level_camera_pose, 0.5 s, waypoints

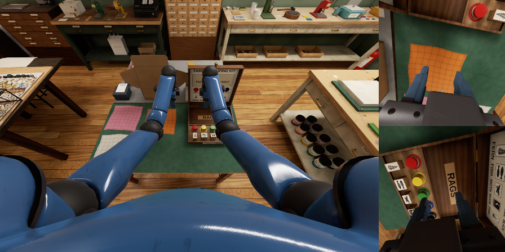R 107 628 573, 0 100 0, 0 0 100, 51. L -104 626 573, 0 100 0, 0 0 -100, 50. Base. Head 0 58. Camera 1657, 0 85 53, 100 0 0
R527657393500600500500500600051 L474657393500600500500500400050 B500500500 E500500

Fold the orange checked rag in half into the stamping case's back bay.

B505638502 E501500
